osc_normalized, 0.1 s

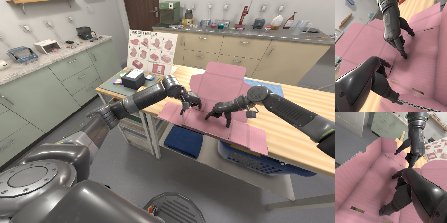R 536 -34 864, -8 2 -100, 6 100 1, 69, tips 15 -12 123, 15 100 125, 6 43 74, -10 40 66, -21 39 60. L 551 106 881, 10 0 -100, -70 71 -7, 69, tips 15 13 123, 15 -99 126, 6 -44 75, -10 -40 66, -22 -39 59. Base. Head 24 44. Camera 97 34 1354, 61 29 -74, 41 -91 -3

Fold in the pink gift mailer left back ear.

[0.000, 0.000, 0.000, 0.000, 0.000, 0.000, -0.13, 0.000, 0.000, 0.000, 0.000, 0.000, 0.000, 0.000, 0.000, 0.000, 0.000, 0.000, 0.000, 0.000, 0.000, 0.000, -0.025, 0.113, 0.026, 0.000, 0.000, -0.094, -0.41, 0.000, 0.000, 0.000, 0.001, 0.006, -0.001, 0.000, 0.000, 0.000, 0.000, 0.000, 0.000, 0.000, 0.000, 0.000, 0.000, 0.000, 0.000, 0.000, 0.000]
